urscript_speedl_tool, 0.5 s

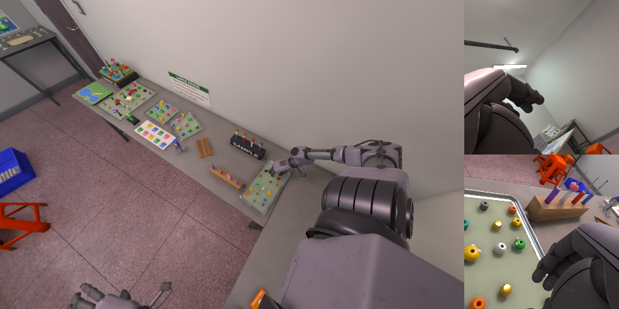R 275 896 372, 0 100 0, -100 0 -1, 29, tips 15 25 125, 22 69 125, 5 69 126, -11 40 66, -27 38 59. L -378 599 -125, -77 61 20, 58 79 -19, 96, tips 15 12 123, 26 -105 124, 5 -106 125, -16 -106 122, -40 -102 103. Base. Camera 983, 0 87 50, 100 0 0

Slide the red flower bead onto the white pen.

speedl(in_tool([0.000, -0.058, 0.027, -0.01, 0.00, -0.15]), a=5) # right
rq_move(179) # right
set_thumb([0.000, 0.000, 0.000]) # right
set_index([0.000, 0.000, 0.000]) # right
set_middle([0.000, 0.000, 0.000]) # right
set_ring([0.000, 0.000, 0.000]) # right
set_little([0.000, 0.000, 0.000]) # right
speedl(in_tool([0.000, 0.000, 0.000, 0.00, 0.00, 0.00]), a=5) # left
rq_move(0) # left
set_thumb([0.000, 0.000, 0.000]) # left
set_index([0.000, 0.000, 0.000]) # left
set_middle([0.000, 0.000, 0.000]) # left
set_ring([0.000, 0.000, 0.000]) # left
set_little([0.000, 0.000, 0.000]) # left
set_base([0.000, 0.000, 0.000])
